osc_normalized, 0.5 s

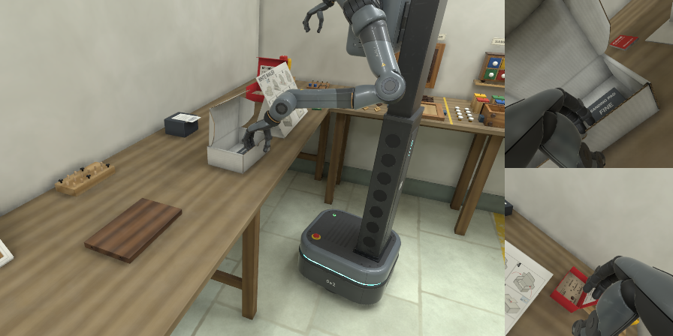R 475 -291 1207, 0 0 -100, 98 20 0, 43, tips 17 17 124, 26 76 125, 6 77 125, -15 78 121. L 307 445 840, 0 0 -100, -99 -14 0, 39, tips 17 -18 124, 26 -75 125, 6 -72 125, -15 -72 121. Base. Camera -369 1452 1395, 50 -72 -47, -81 -58 2

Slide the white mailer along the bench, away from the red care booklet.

[0.000, 0.000, 0.000, 0.000, 0.000, 0.000, 0.10, 0.000, 0.000, 0.000, 0.000, 0.000, 0.000, 0.000, 0.000, 0.000, 0.000, 0.000, 0.000, 0.000, 0.000, 0.000, 0.000, 0.000, 0.000, 0.54, 0.001, -0.041, 0.000, -0.005, 0.054, 0.000, 0.000, 0.047, 0.000, 0.004, 0.047, 0.000, 0.000, 0.000, 0.000]
